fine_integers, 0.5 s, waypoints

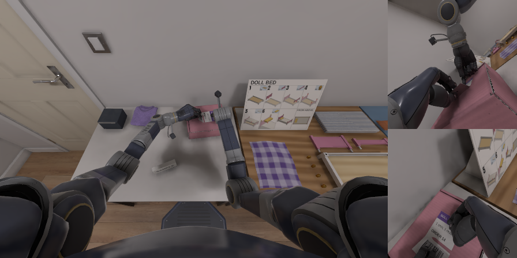R 617 -116 864, 45 48 -75, 39 -86 -32, 0, tips 21 44 80, 18 44 123, 6 44 74, -10 40 66, -22 39 60. L 610 -30 876, 40 -69 -60, -8 63 -77, 0, tips 15 -40 124, 24 -52 125, 5 -51 125, -10 -43 56, -22 -42 51. Base. Head 0 56. Camera 103 0 1487, 56 0 -83, 0 -100 0
61675,-11612,86382,-25626,-3977,-7601,0,2098,4443,8031,1777,4450,12329,614,4391,7432,-980,3990,6608,-2201,3911,5952,60971,-3045,87554,-3478,25212,-11755,0,1464,-4022,12368,2392,-5159,12480,533,-5141,12534,-1001,-4335,5564,-2182,-4155,5101,0,0,0,-4,9781

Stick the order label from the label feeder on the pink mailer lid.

61536,-11460,85729,-25682,-3991,-7432,0,2134,4427,8052,1575,5516,12634,614,4322,7471,-990,4048,6615,-2198,3919,5953,60966,-2219,87929,-3499,25219,-11770,778,1461,-3430,12336,2376,-5656,12485,532,-5840,12535,-1007,-4300,5651,-2143,-4153,5107,3,-1,2,-4,9781
